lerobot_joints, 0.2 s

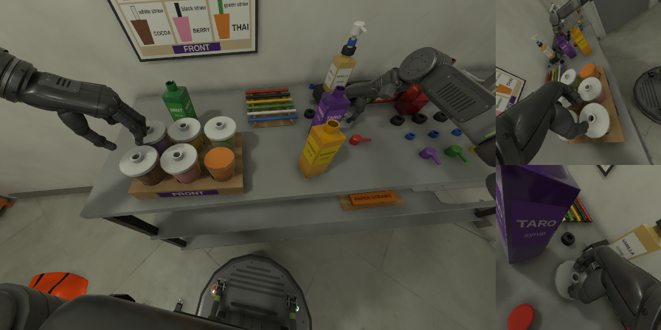R joints 94 36 -75 57 99 -63 -33, 689 -222 24, 0 0 -100, 65 76 0, 37, tips 15 20 124, 24 73 126, 6 73 125, -10 40 66, -22 39 60. L joints 86 92 -44 122 123 -81 -23, 350 314 179, 0 0 -100, -50 87 0, 37, tips 15 -20 124, 24 -73 125, 7 -73 125, -10 -40 66, -22 -39 60. Torso joints 161. Base. Head 10 45. Camera 169 15 426, 54 12 -83, 17 -98 -3
{"right_j1.pos": 93.7, "right_j2.pos": 35.8, "right_j3.pos": -75.5, "right_j4.pos": 57.3, "right_j5.pos": 98.9, "right_j6.pos": -63.0, "right_j7.pos": -33.4, "right_grip.pos": 39, "right_thumb_x.pos": 15.4, "right_thumb_y.pos": 20.3, "right_thumb_z.pos": 124.5, "right_index_x.pos": 23.8, "right_index_y.pos": 72.7, "right_index_z.pos": 125.7, "right_middle_x.pos": 6.3, "right_middle_y.pos": 72.9, "right_middle_z.pos": 125.5, "right_ring_x.pos": -9.5, "right_ring_y.pos": 40.3, "right_ring_z.pos": 65.8, "right_little_x.pos": -21.7, "right_little_y.pos": 39.0, "right_little_z.pos": 59.6, "left_j1.pos": 85.6, "left_j2.pos": 91.6, "left_j3.pos": -44.1, "left_j4.pos": 122.3, "left_j5.pos": 122.7, "left_j6.pos": -80.8, "left_j7.pos": -22.9, "left_grip.pos": 39, "left_thumb_x.pos": 14.6, "left_thumb_y.pos": -20.3, "left_thumb_z.pos": 124.1, "left_index_x.pos": 23.5, "left_index_y.pos": -72.7, "left_index_z.pos": 125.4, "left_middle_x.pos": 6.7, "left_middle_y.pos": -72.7, "left_middle_z.pos": 125.3, "left_ring_x.pos": -9.7, "left_ring_y.pos": -40.1, "left_ring_z.pos": 65.9, "left_little_x.pos": -21.6, "left_little_y.pos": -38.6, "left_little_z.pos": 59.8, "t1.pos": 160.9, "forward.pos": 0.0, "left.pos": 0.0, "turn_left.pos": 0.0, "pan.pos": 10.1, "tilt.pos": 45.1}

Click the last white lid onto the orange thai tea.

{"right_j1.pos": 93.7, "right_j2.pos": 35.8, "right_j3.pos": -75.5, "right_j4.pos": 57.3, "right_j5.pos": 98.9, "right_j6.pos": -63.0, "right_j7.pos": -33.4, "right_grip.pos": 28, "right_thumb_x.pos": 15.4, "right_thumb_y.pos": 25.3, "right_thumb_z.pos": 124.5, "right_index_x.pos": 23.8, "right_index_y.pos": 66.7, "right_index_z.pos": 125.8, "right_middle_x.pos": 6.3, "right_middle_y.pos": 67.9, "right_middle_z.pos": 125.5, "right_ring_x.pos": -9.6, "right_ring_y.pos": 40.3, "right_ring_z.pos": 65.8, "right_little_x.pos": -21.6, "right_little_y.pos": 39.1, "right_little_z.pos": 59.7, "left_j1.pos": 85.6, "left_j2.pos": 91.6, "left_j3.pos": -44.1, "left_j4.pos": 122.3, "left_j5.pos": 122.7, "left_j6.pos": -80.8, "left_j7.pos": -22.9, "left_grip.pos": 39, "left_thumb_x.pos": 14.5, "left_thumb_y.pos": -20.5, "left_thumb_z.pos": 124.0, "left_index_x.pos": 23.5, "left_index_y.pos": -72.6, "left_index_z.pos": 125.4, "left_middle_x.pos": 6.7, "left_middle_y.pos": -72.7, "left_middle_z.pos": 125.3, "left_ring_x.pos": -9.8, "left_ring_y.pos": -40.1, "left_ring_z.pos": 65.5, "left_little_x.pos": -21.4, "left_little_y.pos": -38.6, "left_little_z.pos": 59.9, "t1.pos": 160.9, "forward.pos": 0.0, "left.pos": -0.1, "turn_left.pos": 0.0, "pan.pos": 10.0, "tilt.pos": 45.1}
